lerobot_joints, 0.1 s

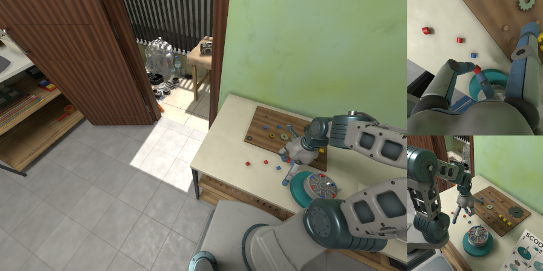R joints 42 -63 -4 141 2 39 109, 428 -29 911, 8 0 -100, 0 -100 0, 10, tips 0 -13 158, 114 0 146, 0 15 158, -107 0 150. Torso joints 582. Base. Camera 5 192 1542, 51 23 -83, 41 -91 0
{"j1.pos": 41.8, "j2.pos": -62.5, "j3.pos": -3.8, "j4.pos": 141.2, "j5.pos": 2.0, "j6.pos": 38.5, "j7.pos": 109.4, "grip.pos": 6, "thumb_x.pos": 0.0, "thumb_y.pos": -13.4, "thumb_z.pos": 158.1, "index_x.pos": 114.5, "index_y.pos": 0.0, "index_z.pos": 146.4, "middle_x.pos": 0.0, "middle_y.pos": 15.2, "middle_z.pos": 157.8, "ring_x.pos": -107.4, "ring_y.pos": 0.0, "ring_z.pos": 150.2, "t1.pos": 582.3, "forward.pos": 0.0, "left.pos": 0.0, "turn_left.pos": 0.0}

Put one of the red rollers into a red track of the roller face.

{"j1.pos": 57.6, "j2.pos": -70.0, "j3.pos": -6.2, "j4.pos": 137.1, "j5.pos": 1.8, "j6.pos": 43.2, "j7.pos": 100.5, "grip.pos": 0, "thumb_x.pos": 0.0, "thumb_y.pos": -8.2, "thumb_z.pos": 155.8, "index_x.pos": 114.4, "index_y.pos": 0.0, "index_z.pos": 146.3, "middle_x.pos": 0.0, "middle_y.pos": 7.3, "middle_z.pos": 154.1, "ring_x.pos": -107.5, "ring_y.pos": 0.0, "ring_z.pos": 150.1, "t1.pos": 582.8, "forward.pos": 0.0, "left.pos": 0.0, "turn_left.pos": 0.0}
